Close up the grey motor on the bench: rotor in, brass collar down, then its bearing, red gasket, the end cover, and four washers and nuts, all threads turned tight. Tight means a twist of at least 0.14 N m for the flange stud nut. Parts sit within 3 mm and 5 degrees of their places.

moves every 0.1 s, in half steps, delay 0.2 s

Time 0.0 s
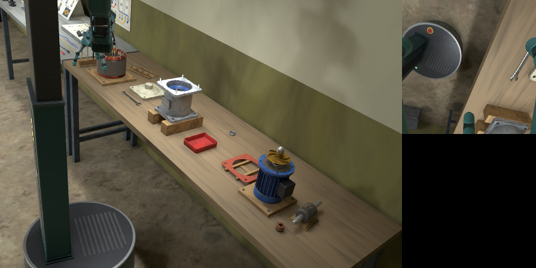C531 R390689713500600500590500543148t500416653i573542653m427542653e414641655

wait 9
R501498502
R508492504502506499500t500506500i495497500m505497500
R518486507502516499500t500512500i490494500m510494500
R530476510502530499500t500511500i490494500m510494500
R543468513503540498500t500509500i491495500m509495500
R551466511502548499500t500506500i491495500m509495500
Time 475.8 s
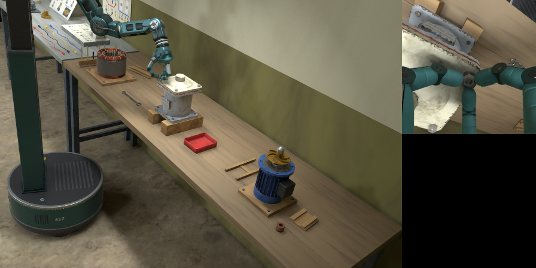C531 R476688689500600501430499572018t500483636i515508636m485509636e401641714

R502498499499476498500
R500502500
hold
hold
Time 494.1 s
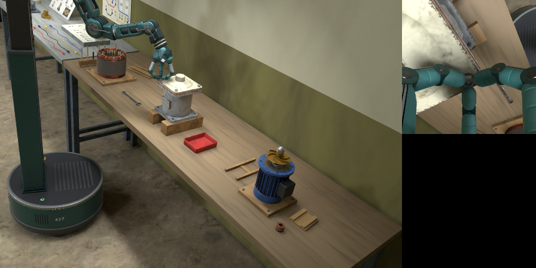C531 R476689689501600500410501543012t500487637i513508636m488507636e397643712

R498502501500610500500i496498500
R500502500500612500500t500503498i498499498m504498497
R503502500500612500500t500505497i498499497m506496496
R503502500500610500500
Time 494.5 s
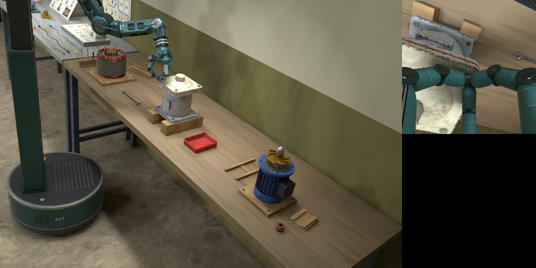C531 R476688689500600500461500592010t500486637i510506637m488507637e404639715

R503502500501610502500i497498498m507496496
R502502499501612502500i496498497m508495495
R502502499500604500500t500505498i495497497
R499502498500564500500i494497496
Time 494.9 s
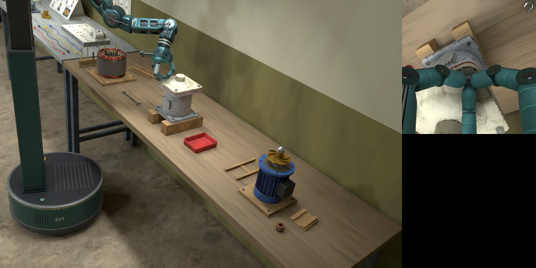C531 R476689689501600500542500591009t500487636i510506636m488507637e417628714

Rt500505497i493496495m509495494
R499502498501504502500t500505497i492496494m509494493
hold
Rt500506496i490495493m511493492
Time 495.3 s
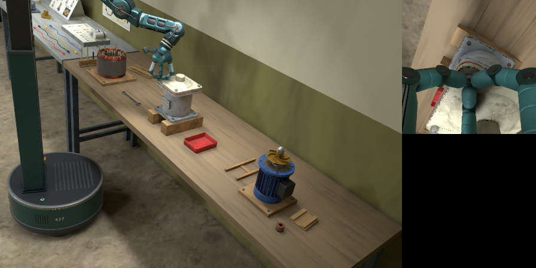C531 R476689689501600500580500560008t500488636i510506636m489506637e426616710

Rt500505497i492496495m508495494
R500502500500496500500t500502499i497499498m503498498
R500502500500486500500t500499500i501500500m499500500
R500502500500450497500t500498500i501501500m499501500
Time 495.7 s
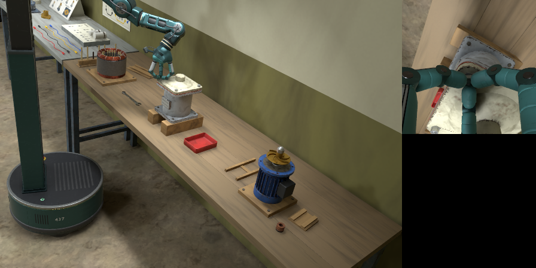C531 R476689689500600500581500559008t500488636i510506636m489506637e427615710

R500502500500412497500t500497500i502501500m498501500
R498500501500392500500t500497500i503501500m497502500
R498500501498386501500t500497500i503502500m497502500
R500500500497386500500
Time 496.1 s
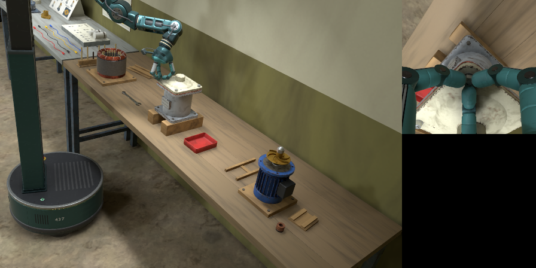C531 R476689689501600501556499583011t500486636i512507636m488507637e420624713

R499500498499388498500
R499500498499390498500
R499500498499390498500t500500501
R497500500499390498500
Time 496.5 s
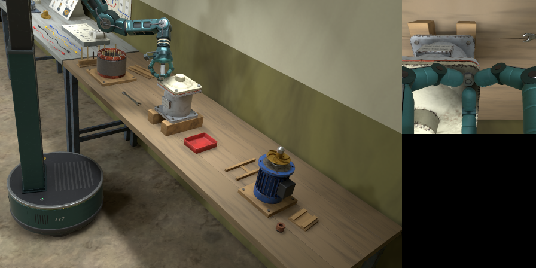C531 R476689689500600501475499597017t500483636i514508636m485508637e407637715

R499500498499398498500
R500500497499436498500
R500500497500476500500
hold
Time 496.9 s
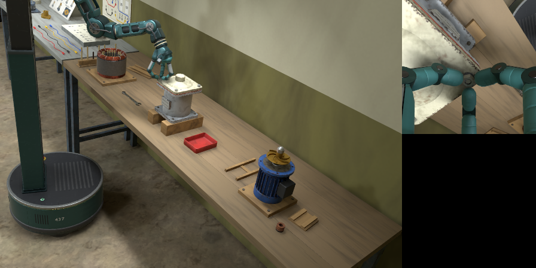C531 R476689689500600500413501549018t500483637i515508636m485509637e397643713

hold
R498500501500504500500t500503500i498499501m503499500
R498500501500512500500t500505500i496498501m504497500
R498502501500548500500t500505500i496498500
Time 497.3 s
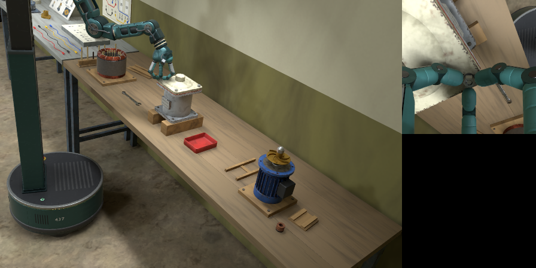C531 R476689689501600500408501540018t500483637i515508636m485509637e397643712

R500502500501588502500t500505500i495497500m505497500
R500502500501608502500t500499500i495497500m501500500
R500502503500612500500t500501499i499499499m501499499
R500502503500610500500t500503497i496498496m505497496
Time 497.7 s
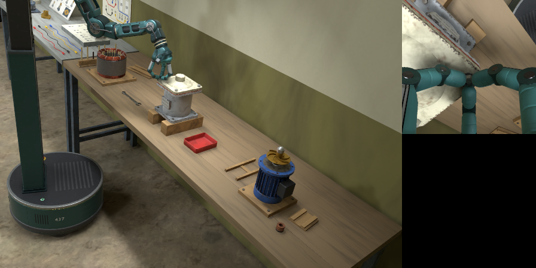C531 R476689689500600500427500569009t500487637i511506637m489507637e399642714

R503502500500610500500
R502502499501612502500t500505497
R502502499501612502500t500504498
R502502499500608500500m505497497
